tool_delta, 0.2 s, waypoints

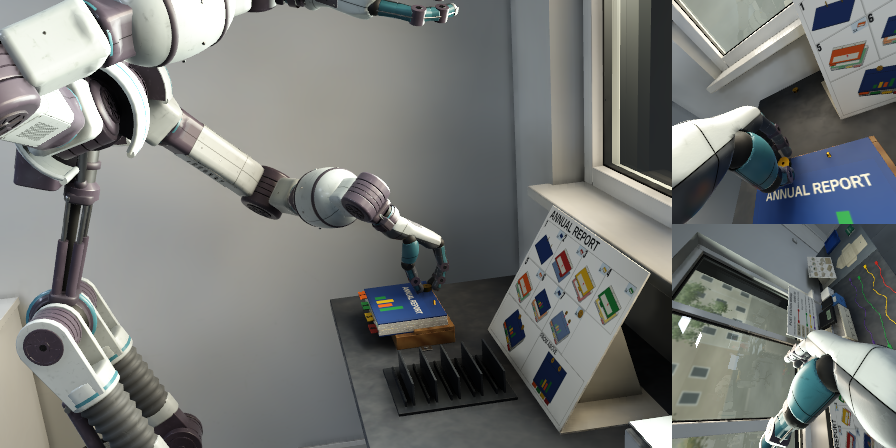R 126 2 1205, 92 1 38, 35 41 -84, 119, tips 21 -14 152, 30 130 154, 6 130 155. L 137 660 1683, 0 100 0, -93 0 -37, 18, tips 24 -43 153, 34 -81 155, 9 -81 154. Base. Camera 740, -3 28 96, 100 10 0

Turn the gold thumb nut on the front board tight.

R500500501500500500500t500500500 L497499503500500532482t500474489i498514496m499514494 B500500500
